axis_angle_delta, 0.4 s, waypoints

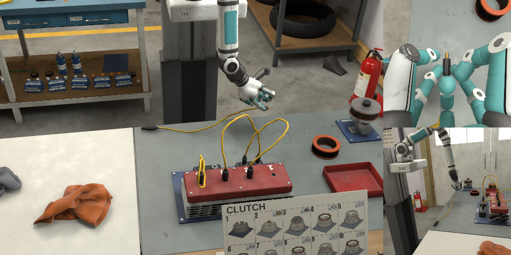R 472 228 145, 3 60 -80, 67 -60 -43, 27, tips 0 -31 147, 26 -8 108, 8 10 151, 12 -17 93, -13 -4 151. Base. Camera 1893 -261 1164, -79 11 -61, 14 99 0

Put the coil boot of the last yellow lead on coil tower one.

position: 8.5 -7.8 4.9; rotation: -0.86 -0.34 0.38 28.8; gripper: 1.2; thumb: 0.0 -0.1 0.1; index: 0.0 0.0 0.0; middle: -0.9 -0.8 -0.6; ring: 0.0 0.0 0.0; little: 1.2 0.7 -0.6
base: 0.0 0.0 0.0
